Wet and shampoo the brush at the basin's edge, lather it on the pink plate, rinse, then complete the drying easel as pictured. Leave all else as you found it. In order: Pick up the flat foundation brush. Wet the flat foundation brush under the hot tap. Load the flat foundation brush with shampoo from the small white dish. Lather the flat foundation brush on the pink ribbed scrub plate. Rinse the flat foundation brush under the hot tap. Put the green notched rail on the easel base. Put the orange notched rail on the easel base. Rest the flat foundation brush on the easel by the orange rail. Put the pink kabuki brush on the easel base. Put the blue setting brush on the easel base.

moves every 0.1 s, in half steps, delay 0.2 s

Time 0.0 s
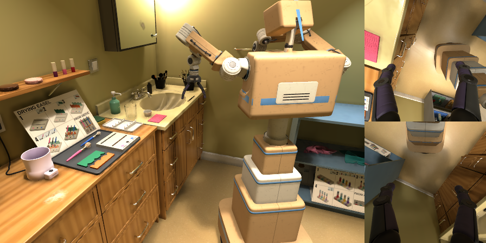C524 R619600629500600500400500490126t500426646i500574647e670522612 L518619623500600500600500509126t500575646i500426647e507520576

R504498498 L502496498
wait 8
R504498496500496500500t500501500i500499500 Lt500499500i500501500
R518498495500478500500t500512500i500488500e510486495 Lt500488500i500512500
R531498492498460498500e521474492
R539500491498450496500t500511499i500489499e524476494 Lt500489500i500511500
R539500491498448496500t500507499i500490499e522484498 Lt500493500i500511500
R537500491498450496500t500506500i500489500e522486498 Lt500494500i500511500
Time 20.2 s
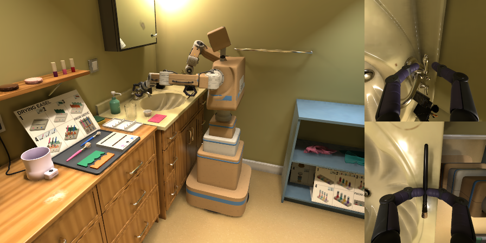C524 R514650728504599511592500461003t500490628i500509629e535555762 L403638714433550555452415519026t500522646i500479646e475589627

R439484513508490521500t500507497i500489494 L487508511
R431496513510488529500 L485510513
R427502512512486531500t500508496i500487493 L487510513
R427504512512486531500t500510494i500484490e492504479 L489510513
R425504514513486533500t500511493i500482488 L489508513
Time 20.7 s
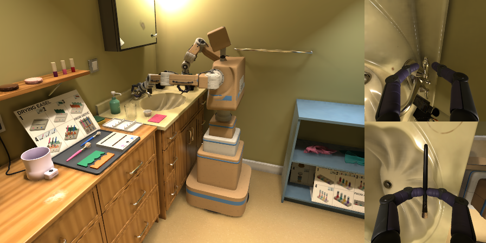C524 R497645732485598517593519469003t500490629i500510629e535553758 L398641717433550555451415519026t500522646i500479646e477593634

R427504514511486533500t500513491i500480485 L493506509
R425504514511484533500t500514490i500478483
R427506514513484533500t500515490i500477482 L502496500
R427506512513486533500i500476482
R429506513510486531500t500515490
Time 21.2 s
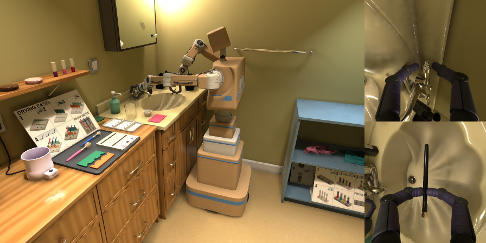C524 R475646736456587523587547486002t500491629i500510629e532556755 L395644720433550555451415519026t500522646i500479646e479595640

R429510513508488527500
R433516517506490522500e481548510
R435520521505494516500e481554511
R440524523503496510500e483556511
R441530521e485560507
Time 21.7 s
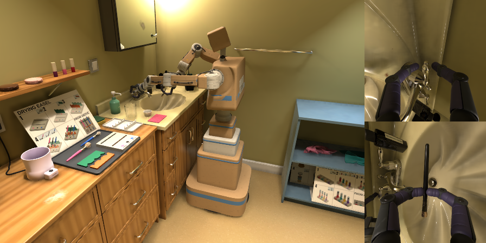C524 R454650740436573524575566499002t500491629i500510630e528566755 L395643720433550555452415519026t500522646i500479646e479595640

R455524517e490550507
R479512510e492530501
hold
R502498500t500513491i500477483
R502498500t500510494i500482488
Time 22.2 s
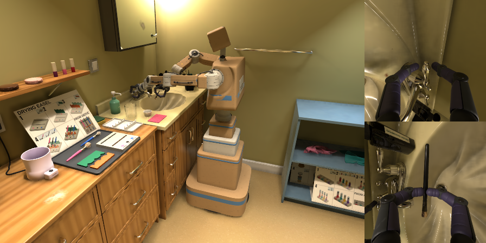C524 R442655744434571524573568500002t500491629i500510630e525575756 L395644720433550555452415519026t500522646i500479646e479595640

R502498500500500502500t500506497i500487492
Ri500488492
R504498500
hold
hold
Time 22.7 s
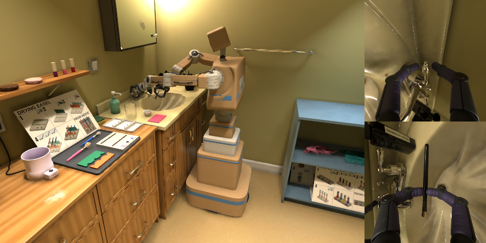C524 R442655744433570524572569500003t500490629i500510630e525575756 L395644720433550555452415519026t500522646i500479646e479595640

hold
L508496495
hold
R502496498
hold
hold
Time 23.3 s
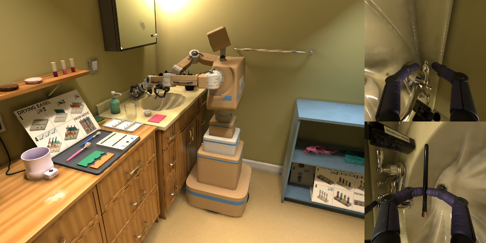C524 R442655744433570524572569500003t500490630i500510630e525575756 L396644720433550555452415519026t500522646i500479646e479595639

L500500500t500495500i500504500
L498502502
L500502502t500495500i500505500
Lt500495500i500505500
R500498502 Lt500495500i500505500
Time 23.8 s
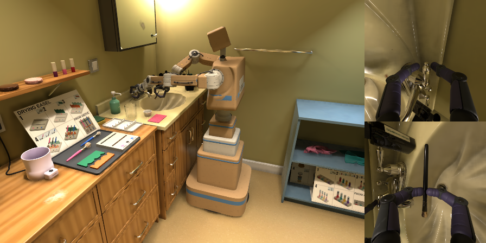C524 R442655744433570524572569500003t500490630i500510630e525575756 L394644720433550555452415519019t500517646i500482646e481596642

R496500502 Lt500495500i500505500
R492502505e496520502 Lt500495500i500505500
R488504505e496528504 L508496497t500495500i500505500
R481506510 L510494497502498498500t500495500i500505500
R477508510498500500500 L512496495506496496500t500501500i500505500
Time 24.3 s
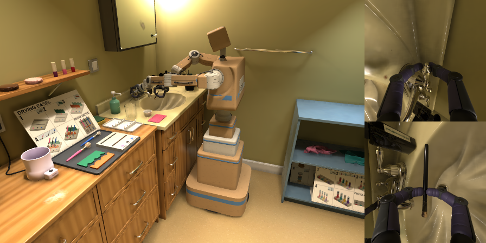C524 R440656745433570524572569500003t500490630i500510630e525578757 L394644720433550555452415519006t500511646i500489647e481596642

R475504510 L516496495510494493500t500500499i500505500
R475508510 L519498492513492489500t500494497i500505498
R475508510e495538486 L523498492519486485500t500483493i500516491
R477506510t500508496i500486491e495540486 L528500494525482480500t500472486i500527481
R489502509500502502500t500507496i500487492e497526488 L532500496530478476500t500467480i500534474
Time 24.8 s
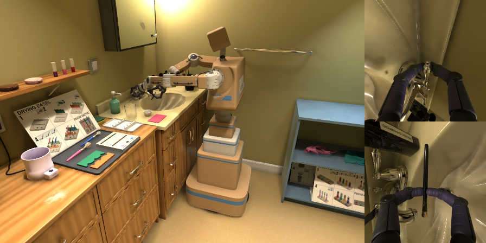C524 R433659748433571523573569500003t500490630i500510630e524585754 L396644720433550555445417509003t500514647i500495646e478596637

L532502500532476473500t500471483i500532476
L530500502534476473500t500471483
R504496500 L528500504534476471500t500472483
L525500506534476471500
L525500508534476473500
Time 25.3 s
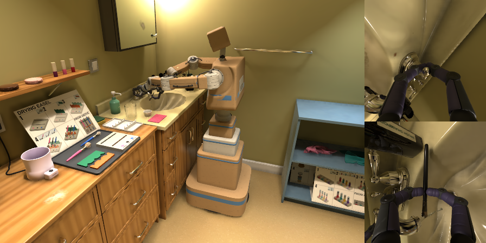C524 R430660749433570524572569499003t500490630i500510630e523587753 L402645719433550555430434473000t500508646i500498644e477600632

L525498510534476473500
L521498508532478475500
L517498509519488485500
L512496505
L510494505502500500500
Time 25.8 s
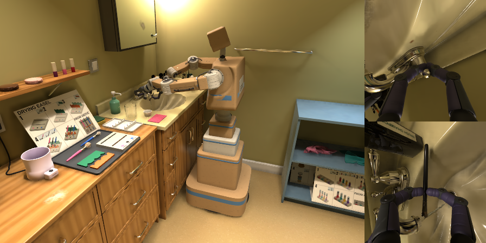C524 R430660749433570524572569499003t500490630i500510630e523587753 L405646721433550555426465442000t500508646i500498644e477605631

hold
hold
hold
hold
R506496504
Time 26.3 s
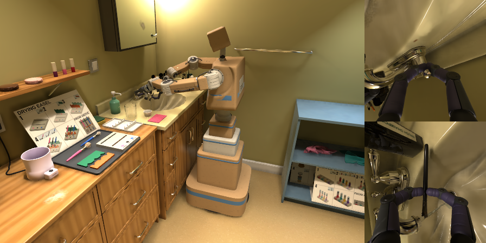C524 R430660749433570524572569499003t500490630i500510630e523587753 L405646721433550555426466441000t500508646i500498643e477605631

hold
hold
hold
hold
hold
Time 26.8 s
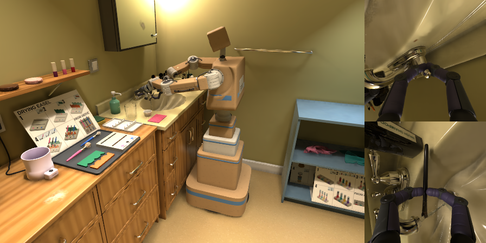C524 R430660749433570524572569499003t500490630i500510630e523587753 L405646721433550555426466441000t500508646i500498643e477605631

hold
hold
hold
hold
hold
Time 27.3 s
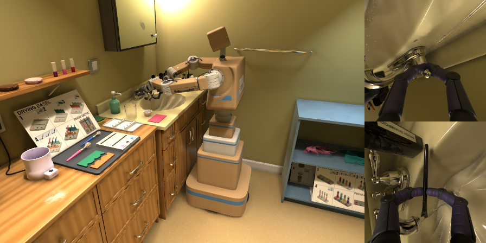C524 R430660749433570524572569499003t500490630i500510630e523587753 L405646721433550555426466441000t500508646i500498644e477605631

R504498502
R502498502
R500496502
hold
R504496500
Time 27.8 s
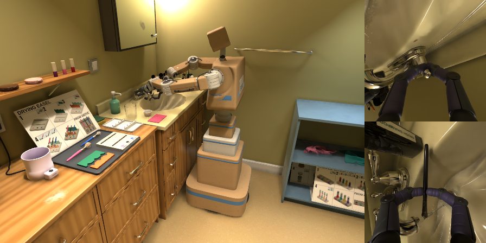C524 R430660749433570524572569499003t500490630i500510630e523587753 L405646721433550555426466441000t500508646i500498643e477605631

R504498498
R504498498
R506496498
R508496499
R508496499
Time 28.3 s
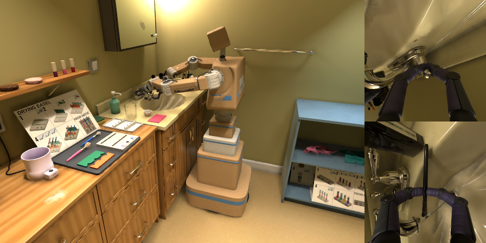C524 R429660749433570524572569499003t500490630i500510630e523588752 L405646721433550555426466441000t500508646i500498644e477605631

R508496499
R508496501
R508496501
R508496501
R508498503
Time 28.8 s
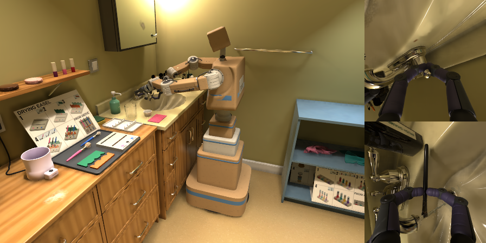C524 R430660748433570524572569499003t500490630i500510630e523587753 L405646721433550555426466441000t500508646i500498644e477605631

hold
R504496504
R502496506
hold
R502498504
